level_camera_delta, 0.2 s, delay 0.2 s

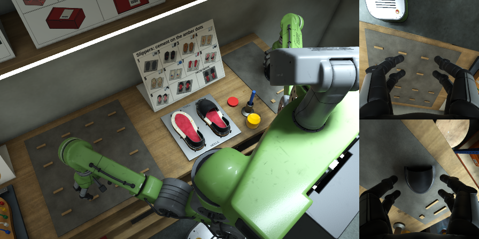R 479 1122 1057, -1 100 -1, 98 1 -20, 88, tips 19 -52 146, 18 52 147, -18 51 147, -18 -52 147. L -293 1008 380, 0 100 0, -73 0 -68, 62, tips 19 39 147, 18 -39 147, -18 -39 146, -18 39 147. Base. Camera 1192, 0 84 54, 100 0 0

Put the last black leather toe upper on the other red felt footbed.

R501505501501499499501t500499500i500501500m500501500r500500500 L500501500500500500501t500500500i500500500m500500500r500501500 B500500500
